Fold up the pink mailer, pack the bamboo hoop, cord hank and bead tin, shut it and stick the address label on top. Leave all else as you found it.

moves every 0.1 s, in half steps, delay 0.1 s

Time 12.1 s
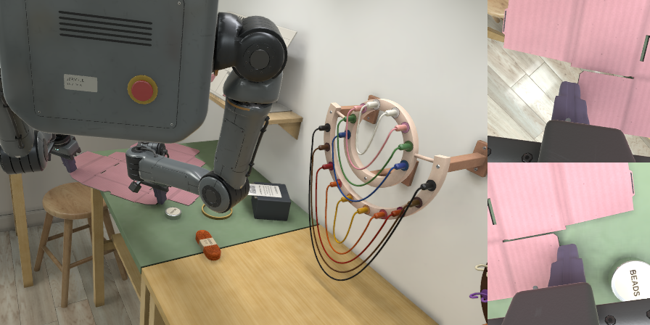C525 R456679539513594532593499464000e503618462 L372678570511594533594501465000e385613468

R533498501501476502500 L519502427499476498500
R535498500501474502500 L523504421499474498500
R532498499501474502500 L524504423500476500500
R527498502500478500500 L522502430498478501500
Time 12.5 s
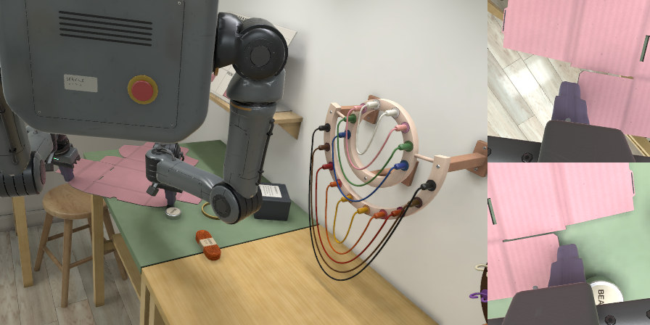C525 R464679539506594534598500482000e510619453 L375679555506594534598500482000e390618450

R519498503500482500500 L520500444497482499500
R512496503501484502500 L517496458499486498500
R503484501 L515486474
R494470501 L513472490
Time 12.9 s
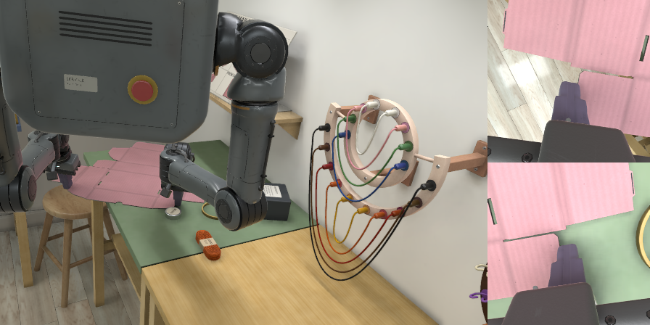C525 R469678539502594534600500495000e513619447 L379678543501594534600500495000e391619436

R484462503 L515466500
R479464502 L520466502
R477468501 L525470498
R472472501 L529476496
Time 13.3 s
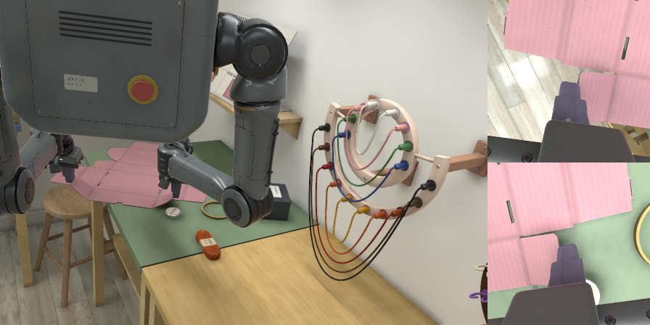C525 R466671539502594534600500495000e517619451 L382670543501594534600500495000e391619434

R468476501 L532480497
R470486500 L530488498
R491510499 L508512499
R517532499 L480534500
